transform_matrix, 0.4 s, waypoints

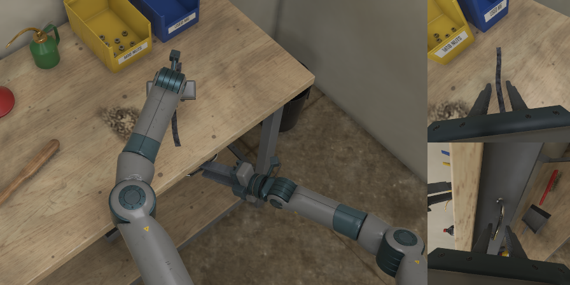R 734 341 798, 40 85 -34, -14 -31 -94, 36. L 892 447 921, 47 5 -88, 11 -99 0, 42. Camera -160 271 2427, 52 3 -86, 8 -100 2
right matrix: 0.905 -0.144 0.400 0.734 -0.425 -0.308 0.851 0.341 0.001 -0.940 -0.340 0.798; gripper: 0.036
left matrix: 0.876 0.111 0.469 0.892 0.100 -0.994 0.050 0.447 0.471 0.003 -0.882 0.921; gripper: 0.042

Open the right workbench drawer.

right matrix: 0.903 -0.143 0.405 0.741 -0.430 -0.310 0.848 0.350 0.004 -0.940 -0.341 0.795
left matrix: 0.875 0.117 0.470 0.891 0.105 -0.993 0.052 0.447 0.473 0.004 -0.881 0.912
